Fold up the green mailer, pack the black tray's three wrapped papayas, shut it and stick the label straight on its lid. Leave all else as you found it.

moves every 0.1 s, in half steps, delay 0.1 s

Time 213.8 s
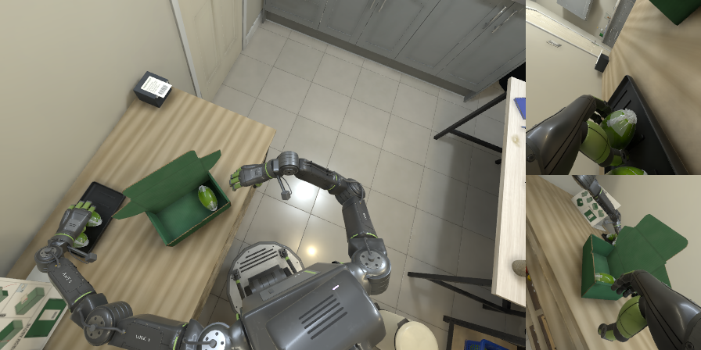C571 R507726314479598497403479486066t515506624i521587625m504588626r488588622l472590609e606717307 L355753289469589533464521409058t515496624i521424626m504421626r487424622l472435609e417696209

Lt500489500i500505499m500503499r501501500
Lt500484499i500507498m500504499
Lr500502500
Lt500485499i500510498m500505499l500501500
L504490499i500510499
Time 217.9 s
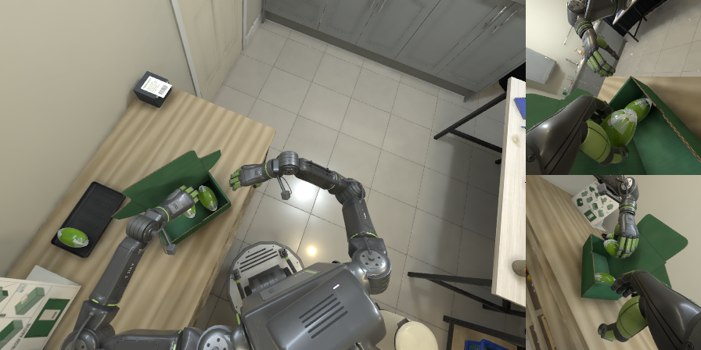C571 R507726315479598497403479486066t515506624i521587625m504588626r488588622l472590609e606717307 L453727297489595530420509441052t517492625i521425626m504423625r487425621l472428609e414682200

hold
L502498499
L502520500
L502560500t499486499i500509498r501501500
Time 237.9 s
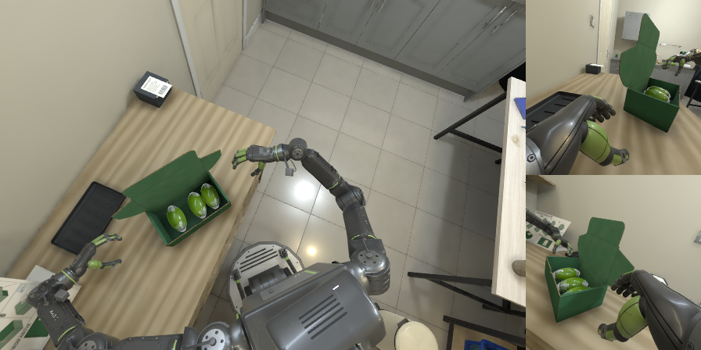C571 R505723333446578469417455533066t515506624i521587625m504588626r488588622l472590609e608725300 L389744258575560526514524404066t515494625i521413625m504413625r488412621l473411609e416693192

R500492541461530526500 L472466524512458468500
R499490539461530524500 L478460522512458468500
R495490536461530524500 L482458522512458468500
R495490536461530526500 L486456523512458468500
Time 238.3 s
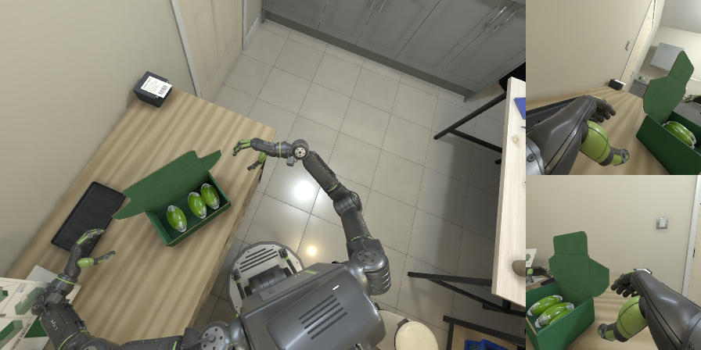C571 R504720342426556463436456563066t515506624i521587625m504587626r488588622l472590609e607730296 L383736264574538555549524416066t515494625i521413625m504413625r488412621l473411609e416692185

R493490535461530526500 L490452524512460468500
R491490537461530524500 L491448527512460468500
R487488536461528524500 L493444529510460467500
R487486536459528525500 L495440530510460467500
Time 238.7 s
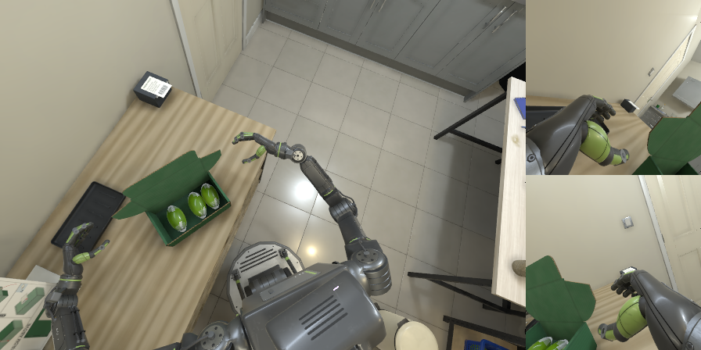C571 R501717350410530468459469586066t515506624i521587625m504587626r488588622l472590609e603735292 L380725271560516578577515438066t515494625i521413625m504413625r488412621l473411609e417684176

R483484535459530523500 L498444526509464471500
R478480538459530523500 L499454522508472477500
R477480538464526522500 L500464518506482483500
R478482538469522517500 L501470515505486487500
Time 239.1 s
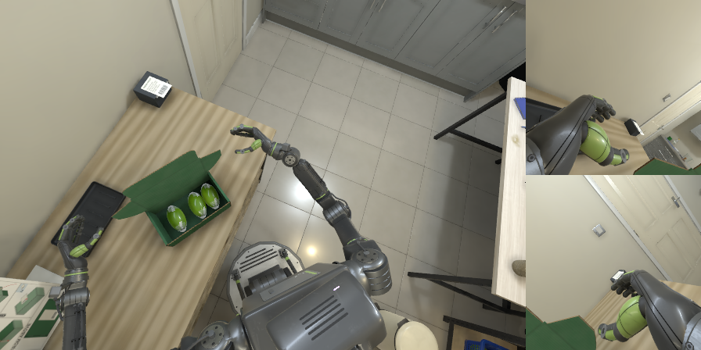C571 R497713358402509481480489597066t515506624i521587625m504587626r488588622l472590609e599737290 L379715276545504589589504455066t515494625i521413625m504413625r488412621l473411609e418679172

R485488529479514511500 L502478509502490492500
hold
hold
L504496499
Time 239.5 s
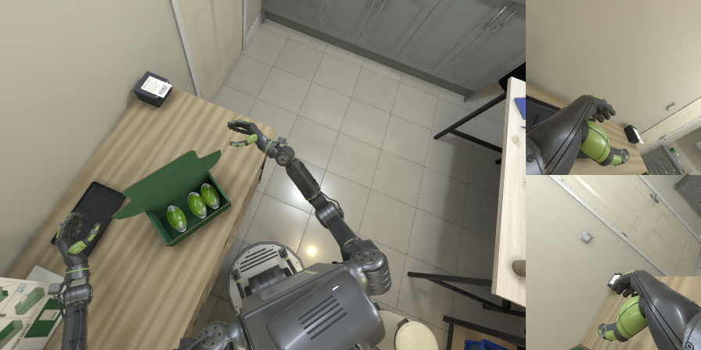C571 R493711363401500489489500599066t515506624i521587625m504587626r488588622l472590609e591737289 L378712278540500592592500460066t515494625i521413625m504413625r488412621l473411609e418677170

hold
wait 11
Le500502502
Le498504501
Le498504501
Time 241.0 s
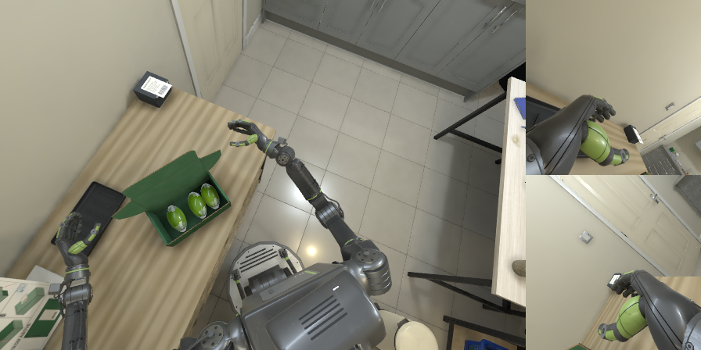C571 R494711363401500489489500599066t515506624i521587625m504587626r488588622l472590609e591738289 L378712278540500592592500460066t515494625i521413625m504413625r488412621l473411609e418678171

Le498502501
Le497502503
L504496499e497502503
Le514560477
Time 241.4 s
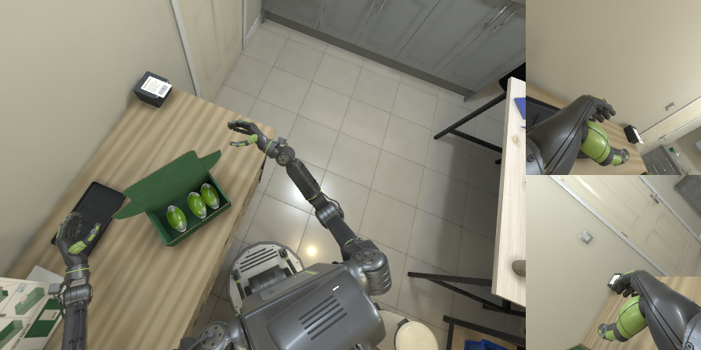C571 R494711363401500489489500599066t515506624i521587625m504587626r488588622l472590609e591737289 L378712278540500592592500460066t515494625i521413625m504413625r488412621l473411609e418678171

L502496499e520574470
Le525588463
Le529586458
hold
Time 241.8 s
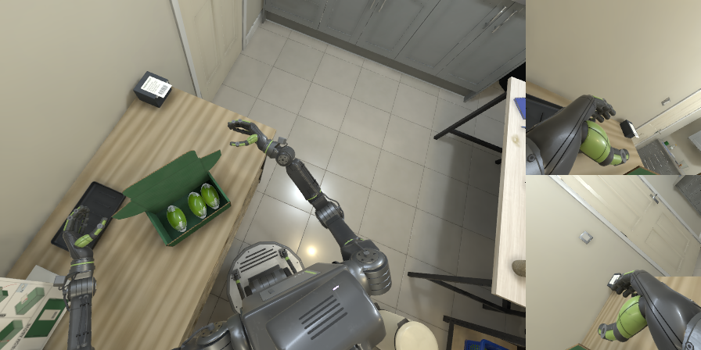C571 R494711363401500489489500599066t515506624i521587625m504587626r488588622l472590609e591737289 L383713284545499589589499455066t515494625i521413625m504413625r488412621l473411609e419685171

hold
R502496499
hold
hold
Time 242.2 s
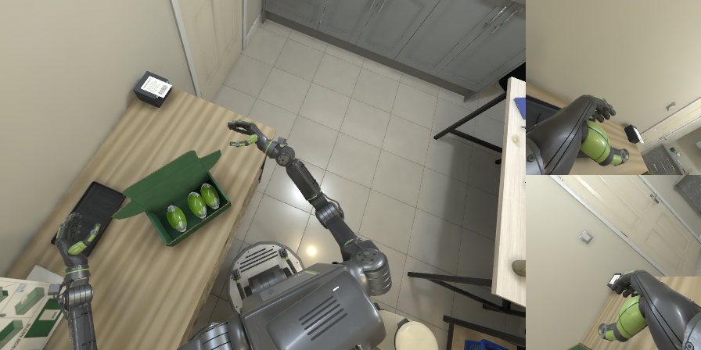C571 R494711363401500489489500599066t515506624i521587625m504587626r488588622l472590609e591737289 L378712278540500592592500460066t515494625i521413625m504413625r488412621l473411609e422691166

Re509494506
Re532482522
Re547470536
Re546464538
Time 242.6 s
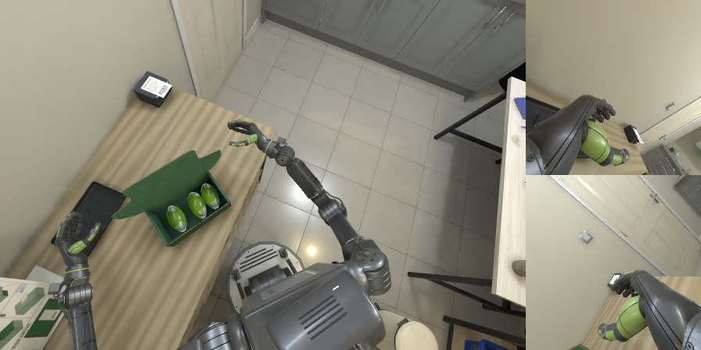C571 R493711363401500489489500599066t515506624i521587625m504587626r488588622l472590609e594736291 L378712278540500592592500460066t515494625i521413625m504413625r488412621l473411609e422691166

Re539462534
Re532462530
Re526466527
Re521470524
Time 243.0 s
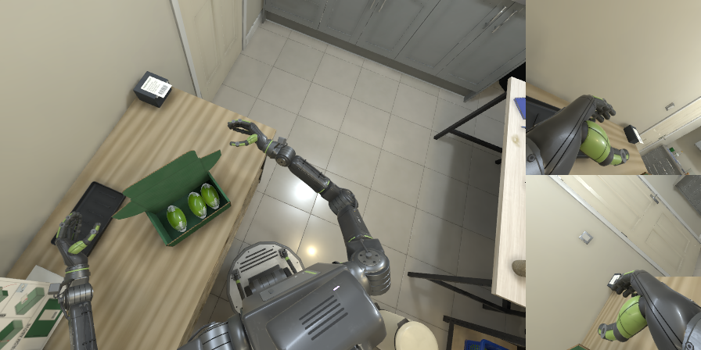C571 R494711363401500489489500599066t515506624i521587625m504587626r488588622l472590609e603728299 L378712278540500592592500460066t515494625i521413625m504413625r488412621l473411609e422691166

Re514474518
Re511478515
Re509482513
Re508484510
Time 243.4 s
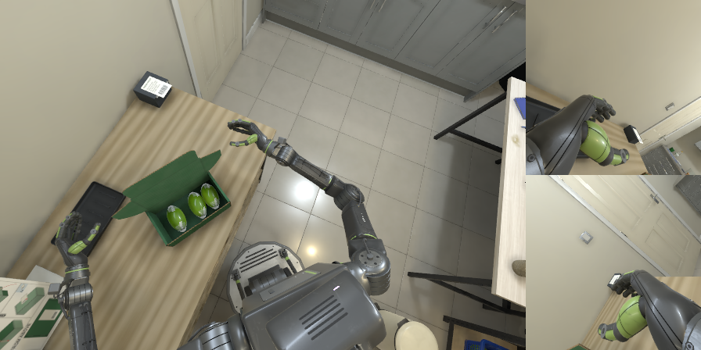C571 R494711363401500489489500599066t515506624i521587625m504587626r488588622l472590609e607722303 L378712278540500592592500460066t515494625i521413625m504413625r488412621l473411609e422691166

Re506484510
Re504486509
R486500497498508500500e479514493 L508500510500492500500
R459500498497524497500e430558465 L514502534497476497500
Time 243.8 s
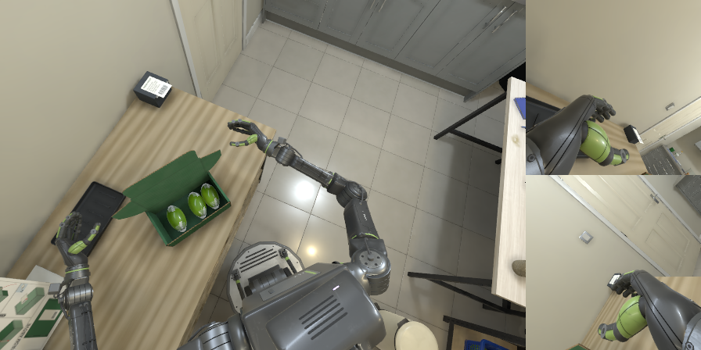C571 R492711363400500491491500600066t515506624i521587625m504587626r488588622l472590609e607720304 L378712279538500592592500462066t515494625i521413625m504413625r488412621l473411609e422693166

R447502497497532497500e402576447 L522504544495468497500
R454504495497530497500 L524504539495470497500
R467500490497524497500 L524502526496478499500
R483498486498514500500 L525498516498488500500
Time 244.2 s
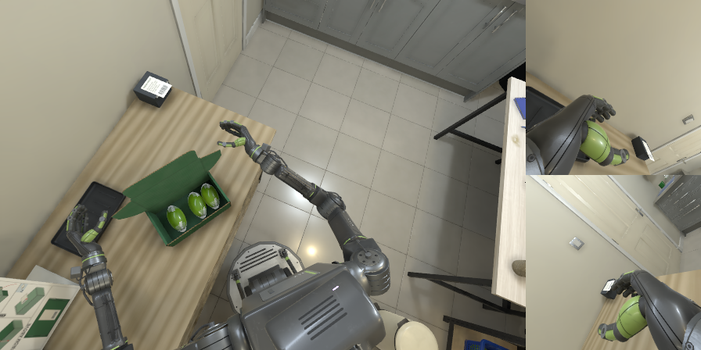C571 R482712363401503511511503599066t515506624i521587625m504587626r488588622l472590609e588733294 L382714288519503598598497482066t515494625i521413625m504413625r488412621l473411609e432718170

R494498482498506500500e481512483 L524496504500494500500
R503498478500504500500e497510487 L524496494500496500500
R511496470500506500500e499518477 L527496480500494500500
R522496462500510500500e499530461 L530496468500488500500
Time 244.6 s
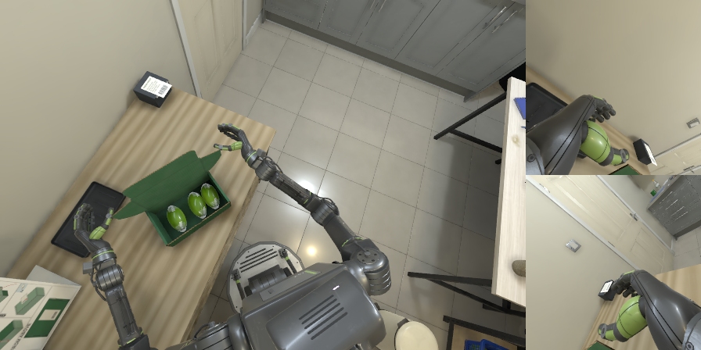C571 R482712360401503515516503599066t515506624i521587625m504587626r488588622l472590609e586736291 L386714288515503599599497485066t515494625i521413625m504413625r488412621l473411609e437724171

R527494455502516500500e496536450 L534496461500484502500
R528494453502520500500e490534446 L538496462500480502500
R523494454500522500500e487528452 L541496467500478500500
R518494453500524500500t501498500e486522457 L544496472500478500500
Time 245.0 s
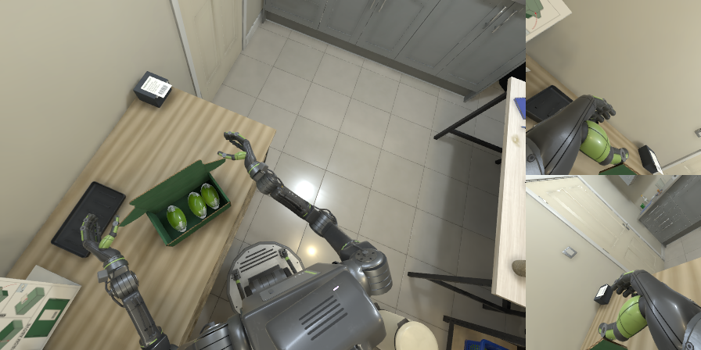C571 R487712351404504528528503596065t514508624i521587625m504587626r488588622l472590609e586743281 L392713280502504600600497498064t515492625i521413625m504413625r488412621l473411609e450735170

R510496449500522500500e479518458 L546496478500478502500t500502499
R503494447502520500500t501497500e471518452 L547496485501478502500
R494494449502514500500t501497500e468514453 L547496491502484500500t500503499
R485496453500508500500t501497500e470508464 L549496502
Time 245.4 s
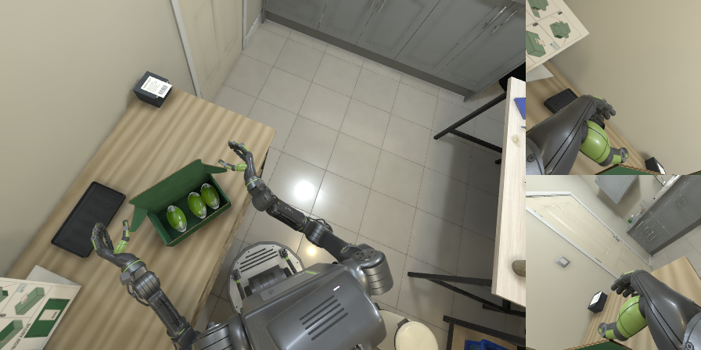C571 R489711340410504543543502590065t515507624i521587625m504587626r488588622l472590609e581748269 L402713275485504599599498515064t515493624i521413625m504413625r488412621l473411609e472749178

R479496460t501497500 L547496509
R476498463500498500500 L542496514500502500500t501502500
R478498472503486503500 L536496515501514502500
R481500483507468504500 L525498516505532505500t501503500e447470440
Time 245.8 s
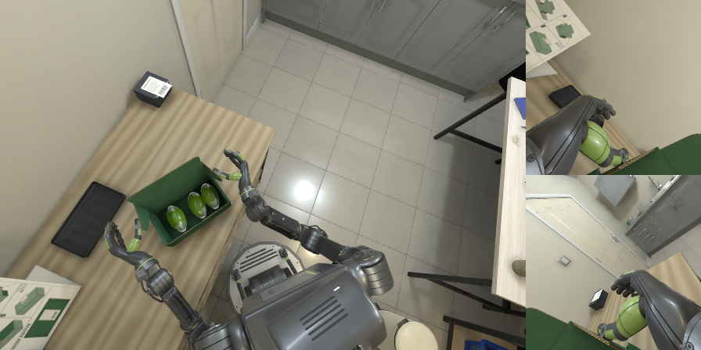C571 R484711333410504543543502590066t515506625i521587625m504587626r488588622l472590609e577748265 L410713278486504599599498514065t515493624i521413625m504413625r488412621l473411609e477750180

R483500492509454504500 L514500518506546508500e406440411
R483500496509446506500 L510500519508554508500
R480500497507442506500t499495499 L509498521508558508500
R482500500505442505500t499494499e565436606 L509498523505558503500
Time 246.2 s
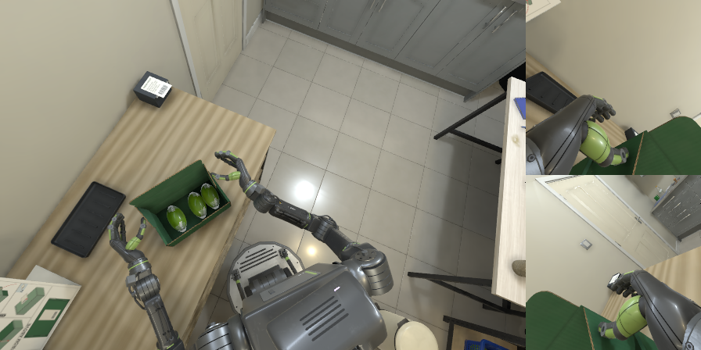C571 R480711331400499510510497599064t516509625i521587625m504587626r488588622l472590609e588746276 L414713281521499598598503479064t515492624i521413625m504413625r488412621l473411609e460739165

R482500500503442503500 L511496523503556503500t500505501
R482500500502444500500t499495500 L513494524501556502500t499505501e377344522
R482498500502446499500 L515494524501554504500
R484496498504452499500 L514494520501550506500t499502500
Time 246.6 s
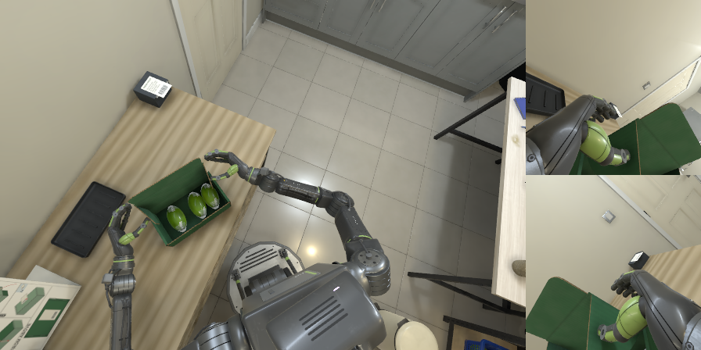C571 R475712329405497468468495595068t515504624i521587625m504587626r488588622l472590609e599729298 L417714285559497581581505441068t516496625i521413625m504413625r488412621l473411609e430706160

R486496497504458499500 L511492515501542506500
R487496493505460497500t500500501 L512494511499538506500t499500499
R486494490507458498500t500501500 L514496510501542506500t500499499
R482494488506452499500t500502500 L518496512500548508500
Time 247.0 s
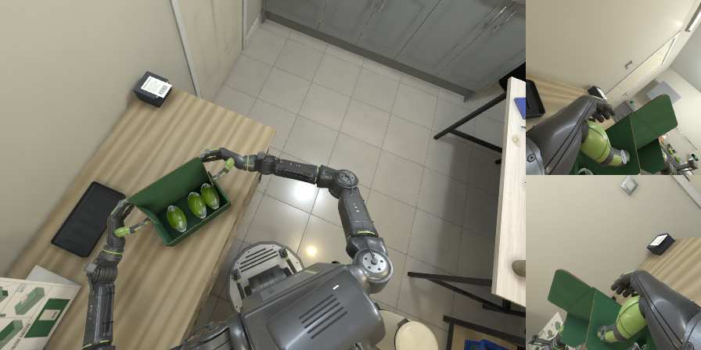C571 R472711328421500439440492579070t514503624i521587625m504587626r488588622l472590609e597709312 L419713288581499558558508419068t515496624i521413625m504413625r488412621l473411609e420694172

R480496487508448500500 L521496517500550510500t500499500
R482496488511450498500t501502500 L521494517502548511500t500499500
R487494487511454498500 L520494513502546509500
R495494488506468499500 L515494506502532507500t499498500
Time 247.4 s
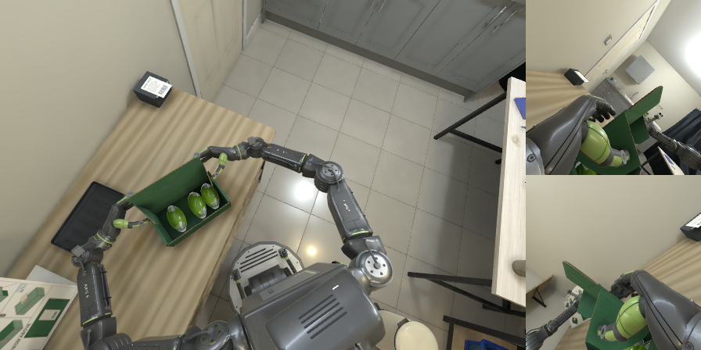C571 R468711325448505415415489551068t515505624i521587625m504587626r488588622l472590609e579697315 L423713290597505525524511404067t515495624i521413625m504413625r488412621l473411609e419701188

L510494500501514504500
Rt500502500
hold
Lt500498501
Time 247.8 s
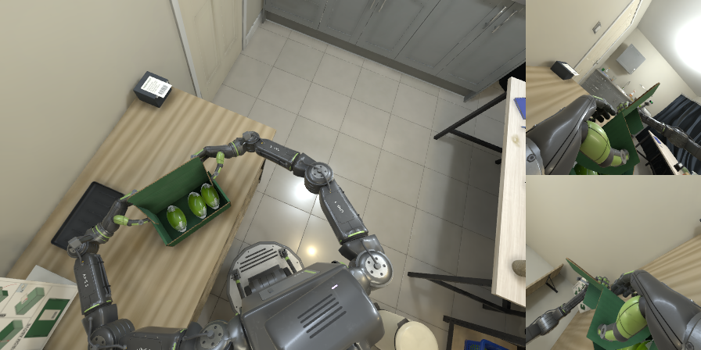C571 R468711323457507410410488542066t515506624i521587625m504587626r488588622l472590609e570695313 L424713290599507514513512402066t514494624i521413625m504413625r488412621l473411609e419703196

R500498498 L504498501
R504500491505500505500 L507500496507500504500
R519506474523496516500t500501501 L522506478523504516500
R531512458539494526500t500501501 L536512463536506529500
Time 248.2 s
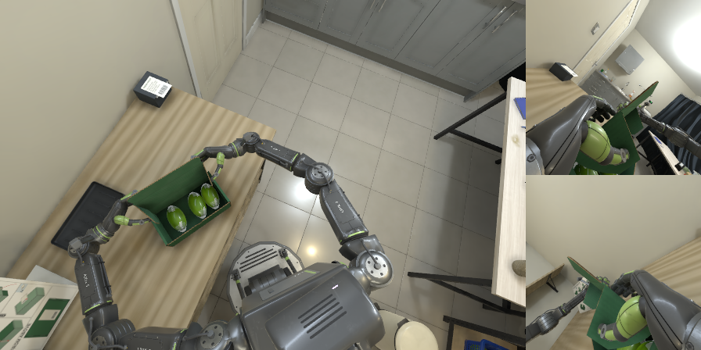C571 R469711322457508410410484542066t515506624i521587625m504587626r488588622l472590609e570695313 L425713290599509514513516402065t515494625i521413625m504413625r488412621l473411609e419703196

R534518455546496532500 L537518459543504535500
R531522458545498534500 L532522460545500534500
R527528463545498536500i500498501r500494500l500494500 L529528464545500534500i500502500r500506500l500505500
R524534467545500536500t500504499i500495500m500498499 L526534469545500534500t500495500i500504500m500502500
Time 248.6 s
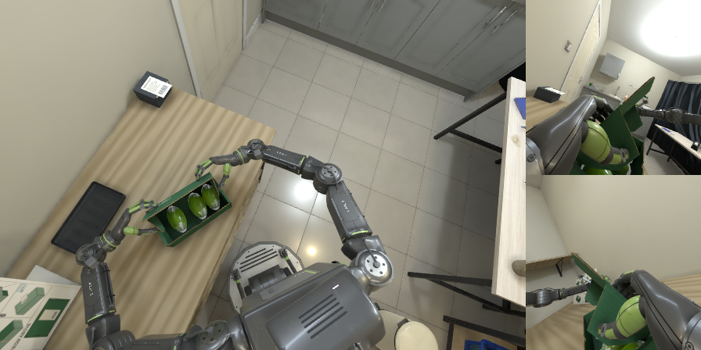C571 R475717314455528415417452528067t515506625i521588625m504588626r488588622l472589609e579700315 L431719281594528518503548412066t515493625i521412625m504413625r488413621l473411609e420704189

R522538470545500534500t500506499i500494500 L523538473545500534500t500494500i500505500
R518536476540500528500 L520534478540500530500m500502500l499501500
R512520486522500518500t500506500i500493500m500496500r500497500l500498500 L511520488522500518500t500497500m500502500r500502500l500502500e511520497
R505506495r500496500l500497500 Lt500499500l500502500e505514503
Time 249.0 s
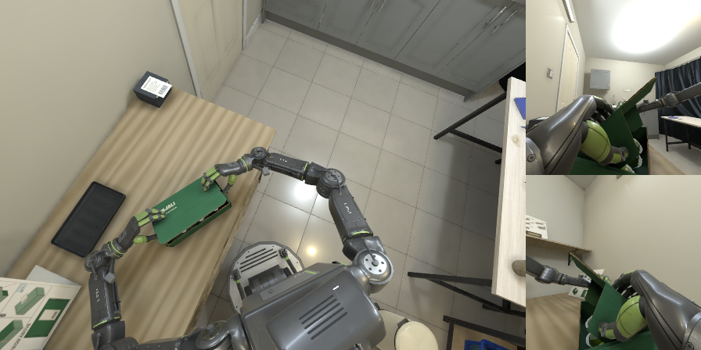C571 R478725309446541426431428510062t515509624i521586625m504586625r488582622l472583609e584707312 L435727276586542529489572431061t515491625i521414625m504415625r488419621l473416609e422708184

Rt500503500i500494500 Ll500502500
Rt500501500i499496500r500499500 L502496499500500500500r500501500
Ri499497500m500499500 L504496499t500499500i500501500
Rt500499500 Lt501500500
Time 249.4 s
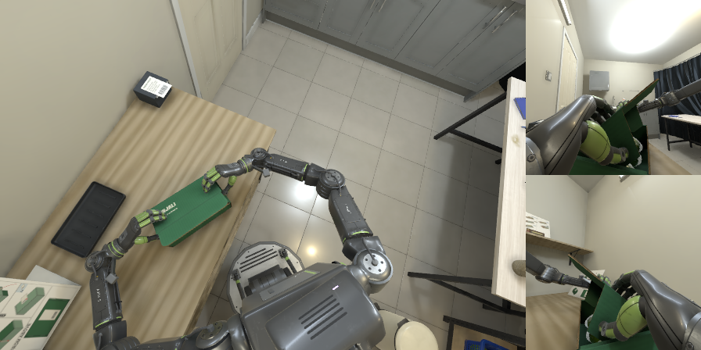C571 R478725309446541426432428510060t515510624i521585625m504584625r488580622l473581609e584708312 L435727276586542529488572431061t515492625i521415625m504416625r488420621l473418609e422709184

Ri500498500
Rm499500500
hold
hold
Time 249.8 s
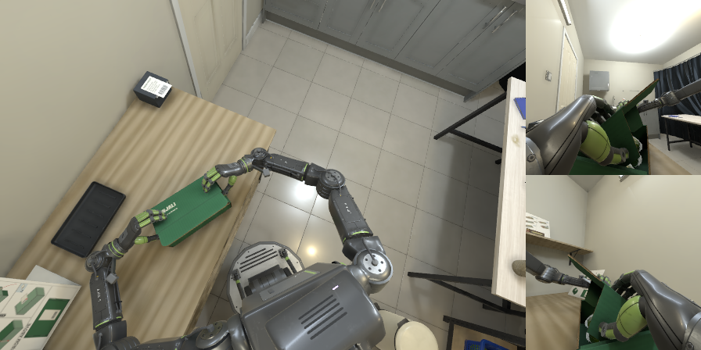C571 R478725309446541426431428510061t515509624i521585625m504584625r488580622l473581609e584708312 L435727277586542529488572431062t515493625i521415625m504416625r488420621l473418609e422709184

R506498501m501500500 L485492484
R510498502t500499500 L463486466t500499500
R511498505 L443478453t500502500i500498500m500498500r500498500l500498500
R511498505i500498500m500499500 L437470456497500503500t500507500i500491500m500492500r500488500l500491499
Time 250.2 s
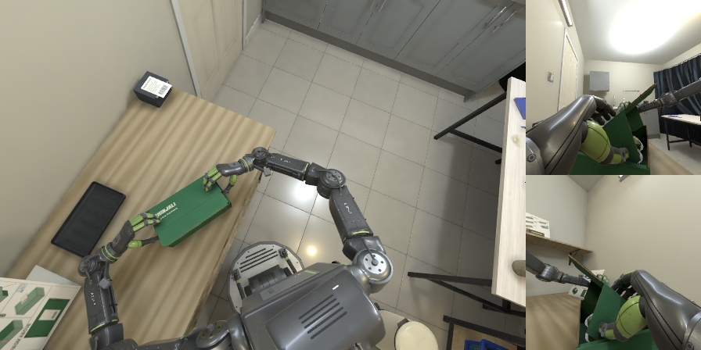C571 R479725310446541426431428510062t515508624i521585625m504584625r488581622l473581609e585707312 L429725272586542529488572431061t515492625i521416625m504416625r488420621l473418609e422707183

R511498505 L450458494487500520500t500519498i500480499m500480500r500476500l500482495
R511498505 L471450536475500535500t500517498i500482499m500481500r500480500l500483494
L485452554469500544500
L491458553466498545500r500494500l500495497
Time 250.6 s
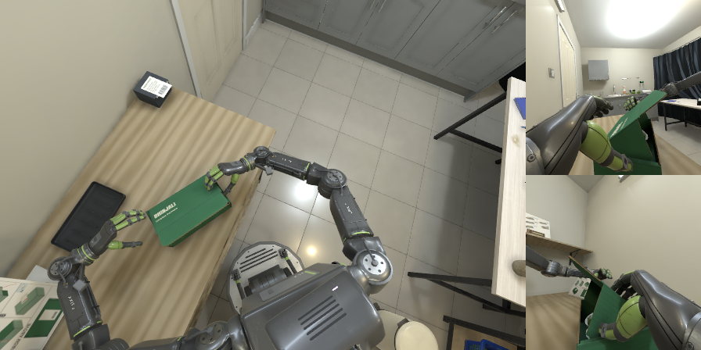C571 R481725311446541426431428510062t515508624i521585625m504584625r488581622l473581609e586707313 L418717275575563520474556421096t515511623i521394624m504395626r488397622l473399604e417697188

L496464550469498544500l499497498
R503498497t500499500i500503500m500504500r500507500l500505501 L498470549469498544500l500498499
Rr500508500l500507500 L504474550468498546500l500498500
Ri500503500 L510478552468498546500
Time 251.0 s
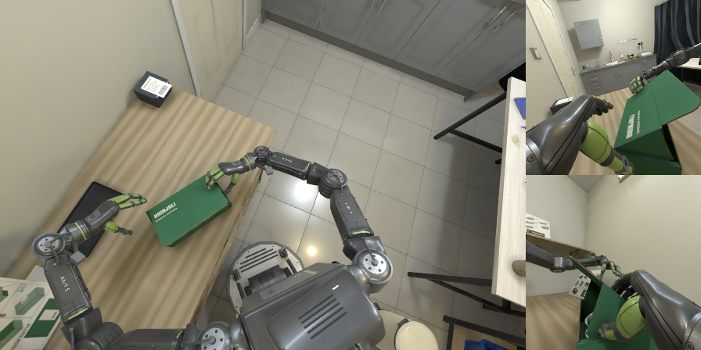C571 R481725311446541426431428510065t515507624i521588625m504587625r488586622l472586610e586707313 L417712285550587502461524411096t515512623i521394624m504394625r488393622l472395602e415691200

Rt500499500l500503500 L518484554468498546500
Rl500501500 L524488555466500545500
Rm500499500l500501500 L530494555467500543500
Rl500501500 L536498554467498543500
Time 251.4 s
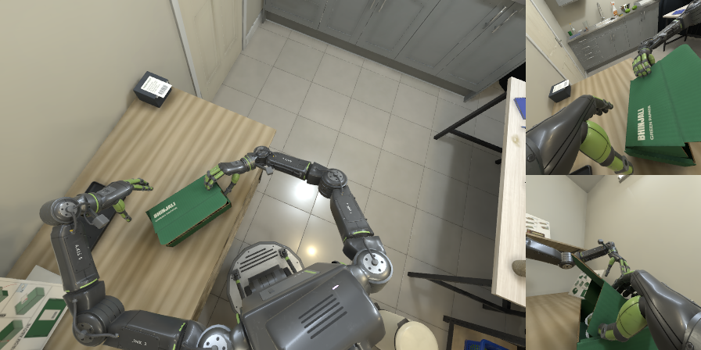C571 R481725311446541426431428510067t515506624i521589625m504588625r488588622l472589609e586707313 L420710296519596479459488410096t515512623i521394624m504394625r488393622l473397603e417684217

Ri500499500 L546496554467500543500
Ri500498500 L555496552467500543500
L562506540470500540500
L560522523476500531500
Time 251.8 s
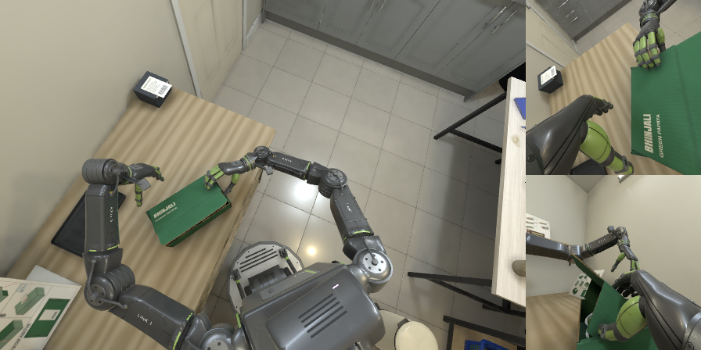C571 R481725311446541426431428510067t515506624i521589625m504588625r488588622l472590609e586707313 L428710306493590458467458415096t515512623i521394624m504394625r488393622l473397603e422679233

L542550504488500518500
Ri500497500 L521572491496500507500
Ri500497501 L510572484
L512560482
